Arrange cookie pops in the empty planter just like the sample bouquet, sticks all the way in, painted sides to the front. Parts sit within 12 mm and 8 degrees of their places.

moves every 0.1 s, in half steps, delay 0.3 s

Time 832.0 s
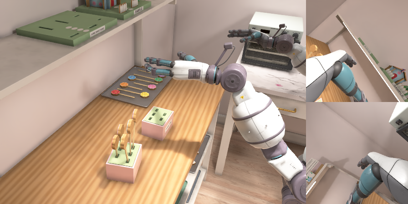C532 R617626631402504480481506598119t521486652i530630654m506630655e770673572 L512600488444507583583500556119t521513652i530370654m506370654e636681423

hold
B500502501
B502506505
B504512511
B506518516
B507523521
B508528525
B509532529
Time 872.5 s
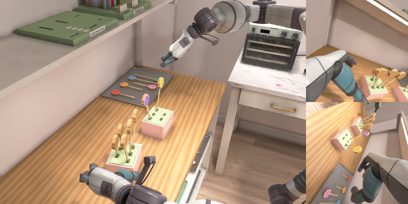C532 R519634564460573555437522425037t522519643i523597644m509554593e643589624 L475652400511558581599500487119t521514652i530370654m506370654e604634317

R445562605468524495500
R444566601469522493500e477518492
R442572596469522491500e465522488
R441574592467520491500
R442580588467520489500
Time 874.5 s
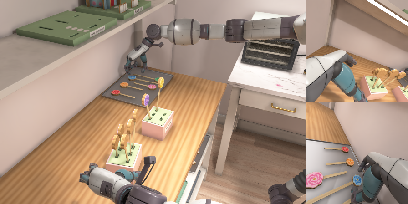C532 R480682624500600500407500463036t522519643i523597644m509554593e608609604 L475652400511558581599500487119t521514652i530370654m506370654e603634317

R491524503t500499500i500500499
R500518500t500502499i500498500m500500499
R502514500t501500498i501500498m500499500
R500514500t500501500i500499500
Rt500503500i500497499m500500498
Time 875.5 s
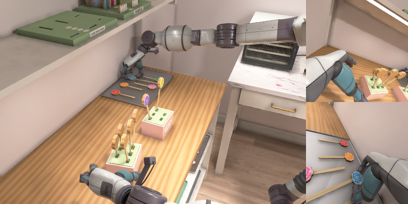C532 R474693627500600501407500462028t523524637i524591639m509554590e594612592 L475652399511557581599500487119t521514652i530370654m506370654e604634317

R500502500t500503499m500500496
hold
Rt500504498m500500496
Ri500497499m500501497
Rm500501497
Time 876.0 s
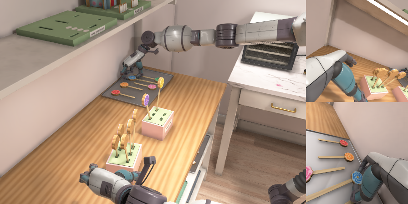C532 R474693627500600501408500462027t523525637i524591638m509554583e594612592 L475652400511558581599500487119t521514652i530370654m506370654e604634317

Rm500501498
Rt501503499i501497498m500501499
Rm499498499
hold
hold
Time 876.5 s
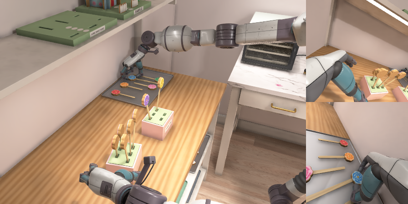C532 R474693627500600501408500462027t523525636i524591638m509555579e594612592 L475652400511558581599500487119t521514652i530370654m506370654e603634317

Rm500498500
hold
Ri500497500m500499501
hold
hold
hold
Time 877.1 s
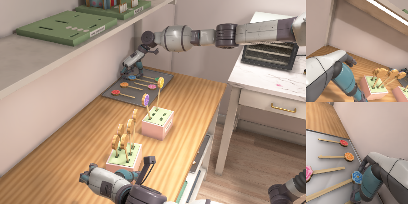C532 R474693627500600501408500462026t524525636i525591637m508552579e594612592 L475652400511558581599500487119t521514652i530370654m506370654e603634317

hold
R501480494
R502458486e537486538
R506442475503502507500e567486561
R512442463506504513500e587488566
R514438448509506520500
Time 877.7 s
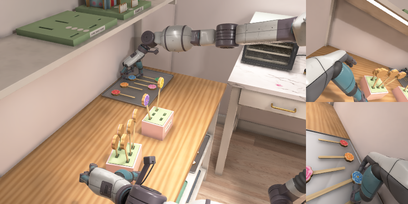C532 R474692626500600501408500462026t524525636i524591637m508551579e595612593 L475653400511558581599500487119t521514652i530370654m506370654e604634317

R514434433510508524500
R516438422512508526500
R518434414514506528500
R518436410514506528500
R519438406514506528500
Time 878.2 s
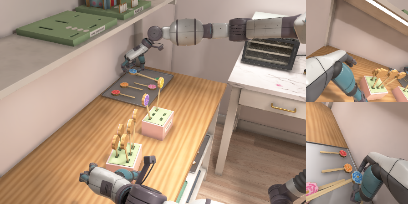C532 R476677616489599508406492466025t524525636i524591637m508551579e615608609 L475652400511558581599500487119t521514652i530370654m506370654e603634317

R519442404514506528500
R519442402515504531500
R520442398519504533500
R519440392521504534500
R520438388521504536500e509556483
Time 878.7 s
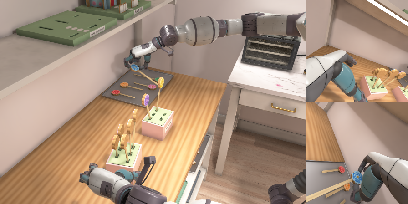C532 R480661594466591522409473469025t524525636i524591637m508551579e632604617 L475652400511557581599500487119t521514652i530370654m506370654e603634317

R520438388521502536500
R520440386520500538500
R520440388520498538500
R522446388520496538500e487572455
R520446388520496538500e483570453
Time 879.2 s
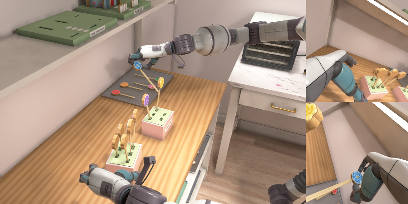C532 R484645567442572537419453465025t524525636i524591637m508551579e636616614 L475653400511558581599500487119t521514652i530370654m506370654e603634316

R520448386518496537500e480572448
R522454386516494537500e479574442
R524458386516492537500e483572441
R529470393517492535500e491568442
R539496409515494533500e508566447
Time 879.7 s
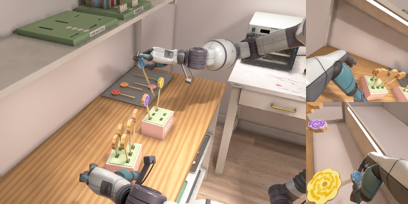C532 R489628538421543544439436453025t524525636i524591637m508551579e633633604 L475652400511558581599500487119t521514652i530370654m506370654e603634317

R546524426512494528500e527562456
R547540449510494526500e539552468
R539542470507496521500e542536480
R527542496506496515500
R516532513505498509500
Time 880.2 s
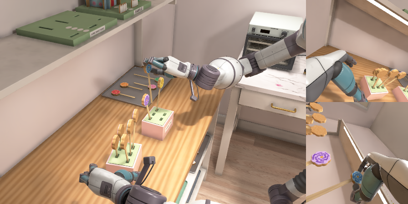C532 R498622512410513541463428441025t524526636i524591637m508552579e633650591 L475653400511558581599500487119t521514652i530370654m506370654e603634316

hold
hold
R498500502500500500500
hold
hold
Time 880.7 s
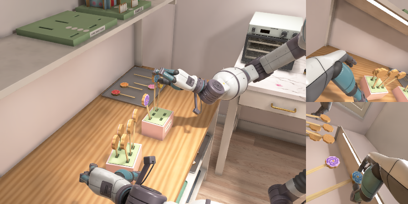C532 R505629510408500538474427437025t524526636i524591637m508551579e642654590 L475652400511558581599500487119t521514652i530370654m506370654e603634316

hold
R500506500498496500500
R498510498498492500500
R498514498498494500500
R498514498
R500512500
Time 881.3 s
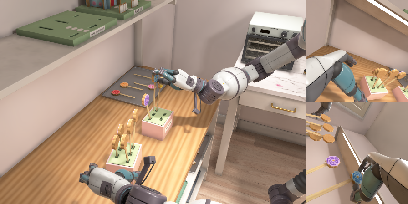C532 R504629510407501538474426437025t524526636i524591637m508552579e642654590 L475652400511558581599500487119t521514652i530370654m506370654e603634316

hold
hold
R500500500
hold
R500504498
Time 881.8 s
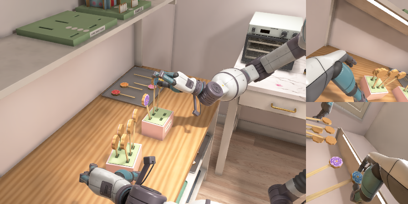C532 R504632510406501535476426437025t524526636i524591637m508551579e643654590 L475652400511558581599500487119t521514652i530370654m506370654e603634316

R502506498
R502508500
R500508502
R500510500
R500512500
R500512500
R500510500
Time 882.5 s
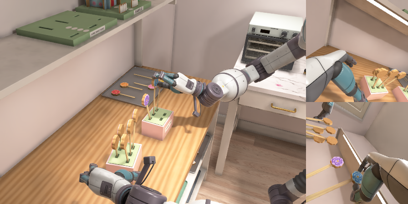C532 R504634510406501535476426437025t524526636i524591637m508551579e643654590 L475652400511558581599500487119t521514652i530370654m506370654e603634316

R500510500
R500510500
R498512500
R498512500
R498512500
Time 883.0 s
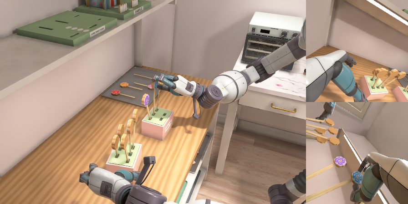C532 R504636510406501535476426437025t524526636i524591637m508551579e644655590 L475652400511558581599500487119t521514652i530370654m506370654e603634316

R500510500500500498500
R500510500
R500510500
R498510500
R498510500
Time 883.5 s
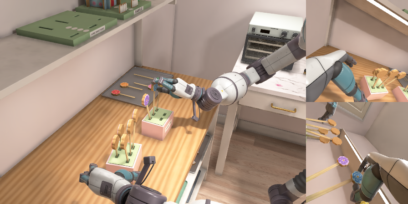C532 R504640510406501535475426437025t524526636i524591637m508551579e644656589 L475652400511558581599500487119t521514652i530370654m506370654e603634316

R500510500
R500512500
R500512500
R500510500e497496504
R500506500
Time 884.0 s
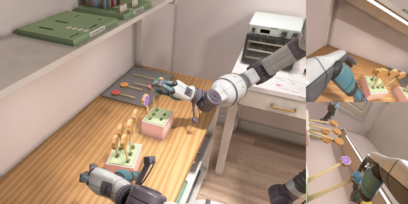C532 R504642510406502535475426437025t524526636i524591637m508551579e645656588 L475652400511558581599500487119t521514652i530370654m506370654e603634316

hold
hold
hold
Rt500502500i500498500m500499501
Rt500501500i500499500m500499500
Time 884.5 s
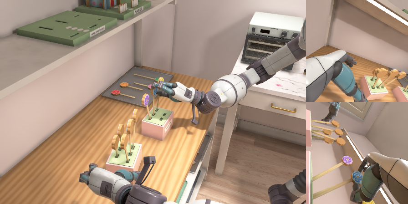C532 R504644510406502535475426437025t524526635i524591638m508551579e644656589 L475652400511558581599500487119t521514652i530370654m506370654e603634316

Rt500500501i500500501m500501500
Rt500499502i500500502m500501499
Rt499499502i499501502
Rt498499502i499501503
Rt498498505i499502505
hold
Rt499498503m500500503
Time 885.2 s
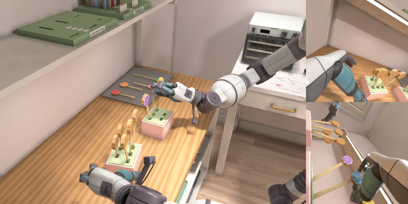C532 R504644510406502535475426437028t523524637i524593640m508552579e644656589 L475652400511558581599500487119t521514652i530370654m506370654e603634316

Rt501497501i500502500m501500507
Rt501497500i500502499m501501510
Rt501497500i500502499m500502509
Rm500502506
Ri500501500m500502504
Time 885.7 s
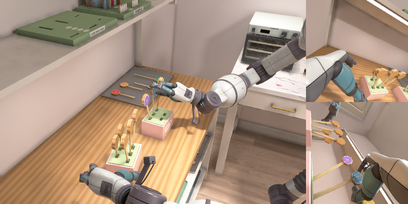C532 R504644510406502535475426437032t522521642i523595645m508551582e644656589 L475652400511558581599500487119t521514652i530370654m506370654e603634316

hold
R502500498
R519498493498502500500
R538494488492504501500
R554494490482508501500
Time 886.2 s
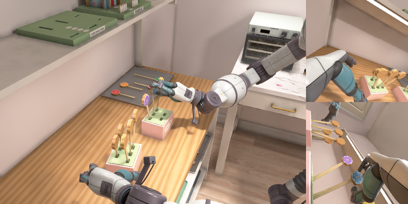C532 R504644510406502535475426437037t523518642i523597644m508554593e644656589 L475652400511558581599500487119t521514652i530370654m506370654e603634316

R561496499471514502500
R564502520461520502500
R562508544455524503500e554534468
R550518567449526504500e551530472
R538524583446528506500e547528469
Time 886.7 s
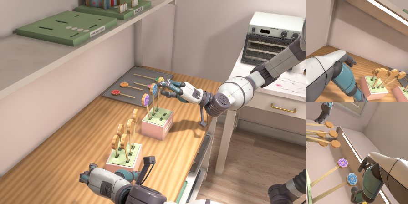C532 R514643509408506540472419448037t523518642i523597644m508554593e651660586 L475652400511558581599500487119t521514652i530370654m506370654e603634317

R522530593444530505500e540530464
R511530595444532505500e529528460
R501534597445532503500e519528458
R495534596445530503500e513528457
R491534598445530503500e505530456
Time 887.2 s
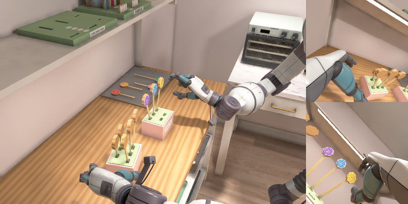C532 R526648526418524552468405494037t523518642i523597644m508554593e664667579 L475652400511558581599500487119t521514652i530370654m506370654e603634316

R486532599444530505500e497528457
R483534598444530505500e487526455
R479536598444530505500e479524456
R475538597445530503500e469522455
R469538594443530503500e460520455
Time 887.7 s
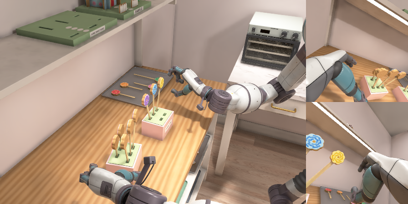C532 R525658550430548553476415547037t523518642i523597644m508554593e667674569 L475652400511558581599500487119t521514652i530370654m506370654e603634316

R465538594443528505500e450518456
R461540591444528505500e442514458
R458540587446528506500e433510461
R455538580448528506500e425504464
R455538568453524505500
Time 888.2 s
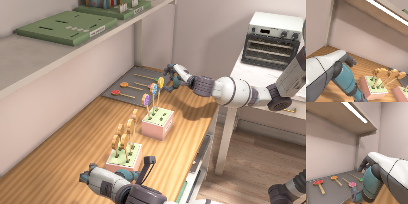C532 R519668574439569539496448585037t523518642i523597644m508554593e659679559 L475652400511558581599500487119t521514652i530370654m506370654e603634316

R455534554459520504500
R460528538467516503500
R465522527475514502500
R479512515486508502500
hold
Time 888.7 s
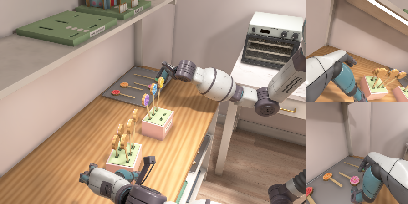C532 R508679591443580520517488598037t523518642i523597644m508554593e642680550 L475652400511558581599500487119t521514652i530370654m506370654e603634316

hold
hold
hold
R499524520t500502497i500499497
R497546534t501503496i500499499e510498514
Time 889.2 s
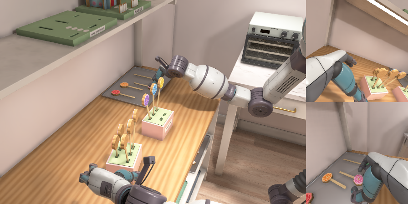C532 R503682594443581513523500597037t523518642i523597644m508554593e635679547 L475652400511558581599500487119t521514652i530370654m506370654e603634316

R499552534t500504499i500497499m500500499e512498514
R499536520t500501498i500499498m500500501
R501526506t500499500i500499500m500499500
R500520500t500502499i500498500m500500498
R500514498t501505499i501495499m500499496
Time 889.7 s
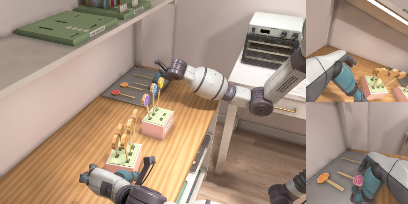C532 R503689599443581514523500597034t523521639i523596642m508554593e637679549 L475652400511558581599500487119t521514652i530370654m506370654e603634316

R500514500t501506499i501494499m500499496
Ri500496499m500500496
Rt500503499m500500496
R498510498m500500496
Ri500498499m500500496
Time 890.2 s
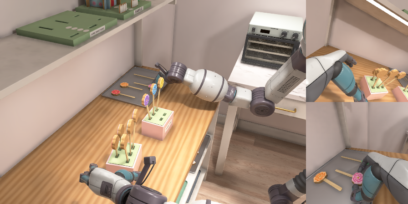C532 R503693600443581514523499597027t524525638i524591640m508553589e638679549 L475652400511558581599500487119t521514652i530370654m506370654e603634316

Rt500502499m500500496
R498506498t500502498i500497499m500500496
R498502498i500497499
R498500498m500501498
Rm500502498
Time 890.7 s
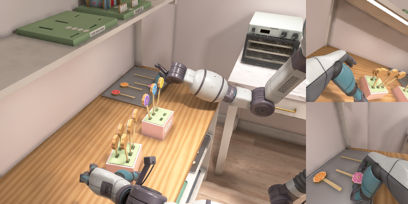C532 R503693600443581514523499597026t524526637i524591639m509554583e638679549 L475652400511558581599500487119t521514652i530370654m506370654e603634317

Rt500503499i500498499
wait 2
Rm499498499
Rt500502499
Rm499498499
Rm500498500
hold
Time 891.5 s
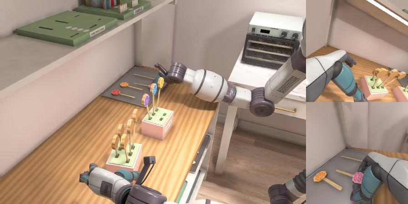C532 R503693600443581514523500597026t524527636i524591638m508555579e638679548 L475652400511558581599500487119t521514652i530370654m506370654e603634316

hold
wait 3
R502480498
R505458497502500498500
R507444493509492495500e501492522
R510444489513484492500e513490536
